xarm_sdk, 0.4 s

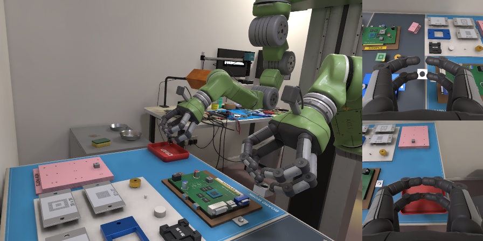R 536 -187 61, 76 -6 -65, -8 -100 0, 0, tips 18 -7 130, 18 6 130, -18 12 131, -18 -12 131. L 616 204 109, 74 -6 -67, -8 -100 0, 9, tips 18 13 131, 18 -13 131, -18 -16 132, -18 16 132. Base. Camera 948 415 289, -60 -77 -23, -80 60 7
right.set_servo_cartesian([536.0, -186.8, 61.4, -179.9, -49.8, -4.8])
right.set_gripper_position(0)
right.move_thumb(18.4, -7.1, 130.0)
right.move_index(18.4, 5.7, 130.0)
right.move_middle(-18.4, 11.7, 130.9)
right.move_ring(-18.4, -11.7, 131.2)
left.set_servo_cartesian([616.4, 203.8, 108.8, 179.9, -48.1, -4.7])
left.set_gripper_position(63)
left.move_thumb(18.4, 12.8, 130.7)
left.move_index(18.4, -12.5, 130.7)
left.move_middle(-18.4, -16.3, 132.1)
left.move_ring(-18.4, 16.3, 132.1)
base.move(0.0, 0.0, 0.0)

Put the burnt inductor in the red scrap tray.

right.set_servo_cartesian([535.8, -186.4, 52.7, -180.0, -49.7, -4.8])
right.set_gripper_position(4)
right.move_thumb(18.4, -5.4, 129.2)
right.move_index(18.4, 3.7, 128.9)
right.move_middle(-18.4, 6.5, 128.4)
right.move_ring(-18.4, -6.3, 128.6)
left.set_servo_cartesian([616.5, 203.9, 109.0, 179.9, -48.1, -4.6])
left.set_gripper_position(62)
left.move_thumb(18.4, 12.6, 130.8)
left.move_index(18.4, -13.2, 130.3)
left.move_middle(-18.4, 12.8, 109.2)
left.move_ring(-18.4, -12.8, 109.2)
base.move(0.0, 0.1, 0.0)
